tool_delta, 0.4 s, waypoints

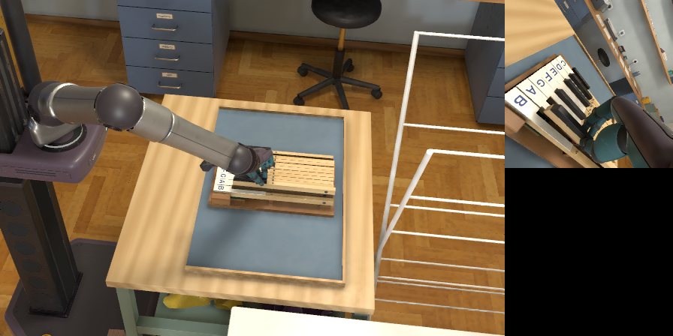R 52 1354 1270, 33 95 1, 12 -5 99, 5, tips 14 37 124, 22 57 125, 5 57 125, -10 43 56, -22 41 51. Base. Camera 1456, 1 72 70, 100 -2 0

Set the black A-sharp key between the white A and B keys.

R500501500500500500495t503524490i498487494m500489495r500500500l500500500
